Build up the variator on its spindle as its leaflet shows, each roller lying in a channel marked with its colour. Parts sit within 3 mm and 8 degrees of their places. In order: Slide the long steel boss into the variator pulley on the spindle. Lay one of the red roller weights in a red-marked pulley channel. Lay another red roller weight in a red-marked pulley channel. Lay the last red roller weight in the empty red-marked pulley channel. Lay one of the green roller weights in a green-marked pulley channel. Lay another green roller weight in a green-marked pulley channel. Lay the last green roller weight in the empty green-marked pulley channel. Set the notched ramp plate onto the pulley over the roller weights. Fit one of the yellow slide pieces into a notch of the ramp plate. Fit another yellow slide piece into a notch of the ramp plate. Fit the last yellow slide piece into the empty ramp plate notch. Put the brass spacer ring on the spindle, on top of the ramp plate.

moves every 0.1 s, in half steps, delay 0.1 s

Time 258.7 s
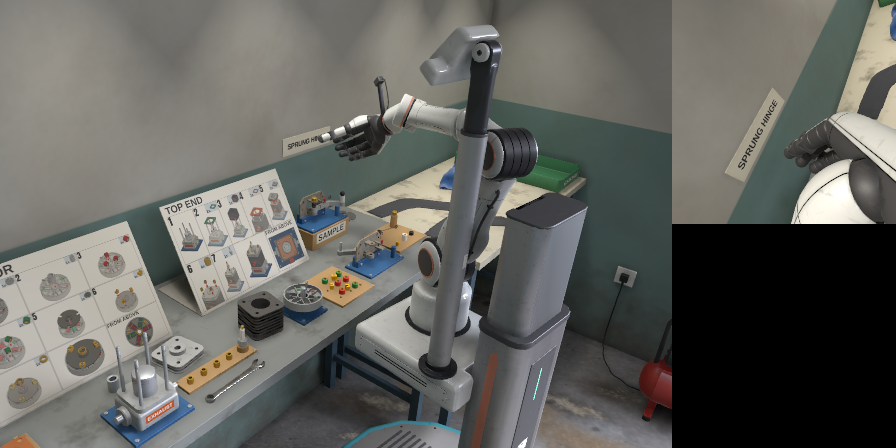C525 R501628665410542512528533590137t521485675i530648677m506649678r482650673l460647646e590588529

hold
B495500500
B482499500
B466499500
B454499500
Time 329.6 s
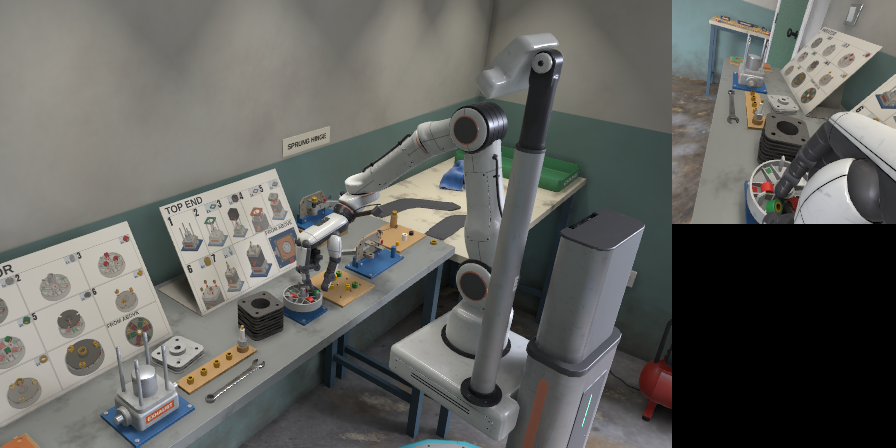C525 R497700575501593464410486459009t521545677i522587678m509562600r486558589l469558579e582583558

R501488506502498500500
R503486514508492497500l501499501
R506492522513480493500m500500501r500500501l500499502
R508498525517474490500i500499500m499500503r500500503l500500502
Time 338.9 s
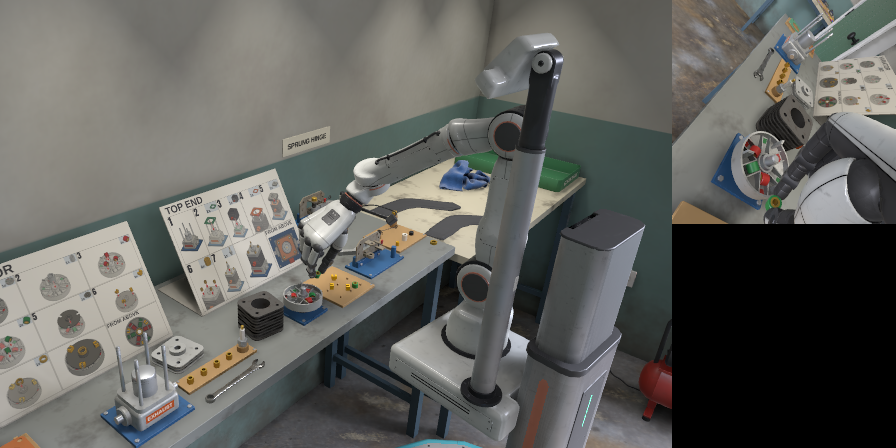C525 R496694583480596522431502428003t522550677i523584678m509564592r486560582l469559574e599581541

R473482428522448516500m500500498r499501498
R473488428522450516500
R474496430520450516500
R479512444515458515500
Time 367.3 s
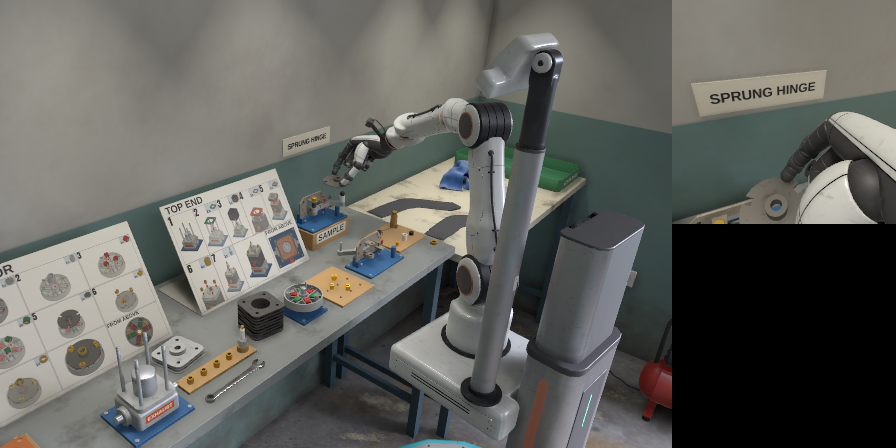C525 R507665684445582487469494595043t522523677i521611678m509564589r486561579l469560572e589585570

R457500381501462494500
R463504383499454492500
R465506383497450494500
R467506384498450496500
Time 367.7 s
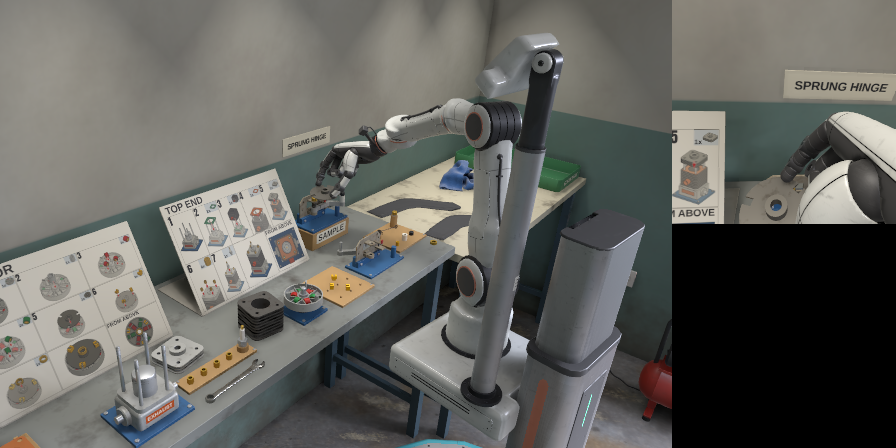C525 R498665658454585475443494582043t522523677i521611678m509564589r486561579l469560572e590582560

R465506381500448496500
R465508381500446496500
R467512384498442496500
R474516392496442496500
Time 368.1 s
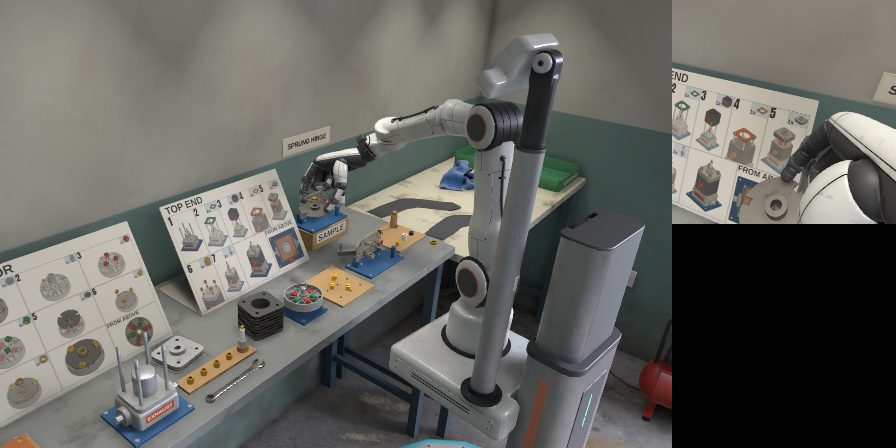C525 R492667631470587461416496555043t522523677i521611678m509564589r486561579l469560572e590582556

R479524403493442495500
R486530413491440495500
R489534419490438495500
R489532423490440497500
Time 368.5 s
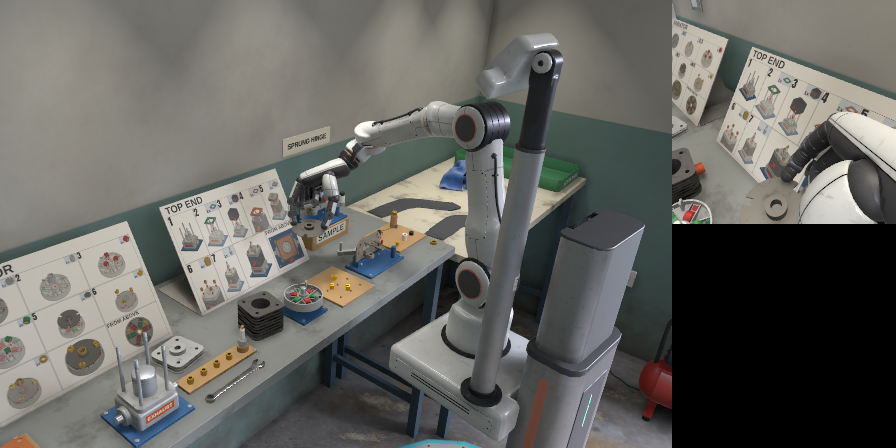C525 R489673610494586450401501514043t522523677i521611678m509564589r486561579l469560572e585583561

R489532425492440497500
R489532425492440497500
R489530427492442497500
R492528428492442499500
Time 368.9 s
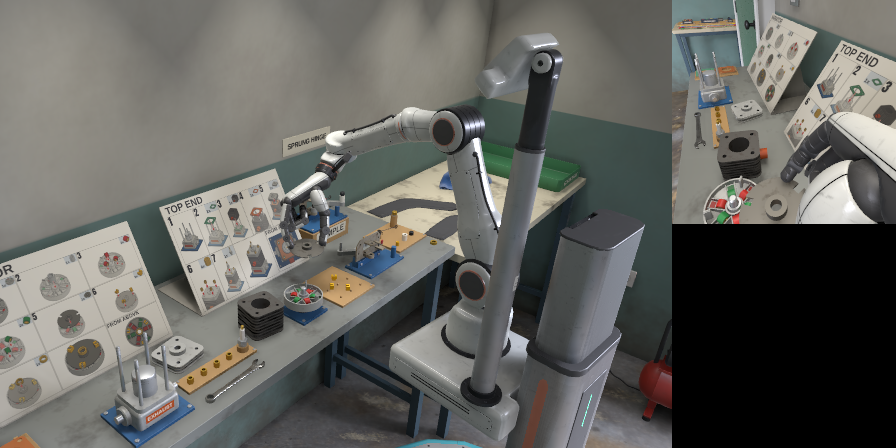C525 R488680593520584449405504469043t522523677i521611678m509564589r486561579l469560572e573588570

R494528428492440499500
R494528428492440499500
R492528430494442501500
R495532442494452501500
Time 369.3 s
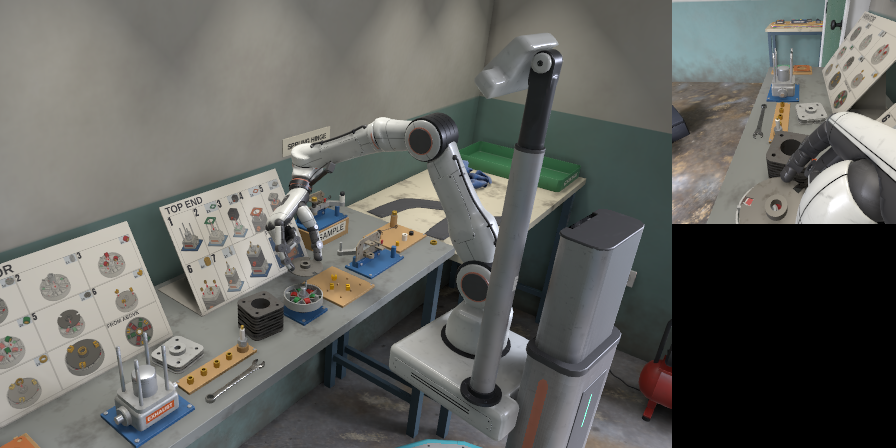C525 R487686579542582460428503431043t522523677i521611678m509564589r486561579l469560572e560595573

R497540462494468501500
R500536482496484500500
R501516494498494500500
hold
